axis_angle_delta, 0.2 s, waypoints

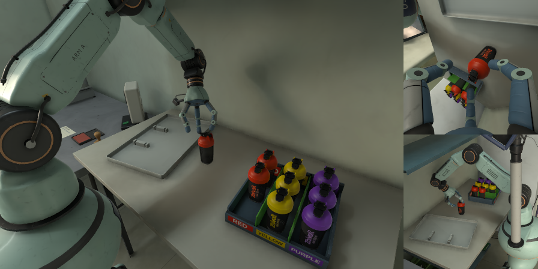R 459 -33 134, -40 -43 -81, 91 -29 -29, 76, tips 0 -46 147, 40 23 146, -40 23 146. Base. Camera -32 -512 516, 62 59 -51, 67 -74 -5

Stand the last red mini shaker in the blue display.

position: 0.1 -0.8 0.4; rotation: 0.17 -0.55 -0.82 22.1; gripper: 7.6; thumb: 0.0 0.0 0.0; index: 0.0 0.0 0.0; middle: 0.0 0.0 0.0
base: 0.0 0.0 0.0
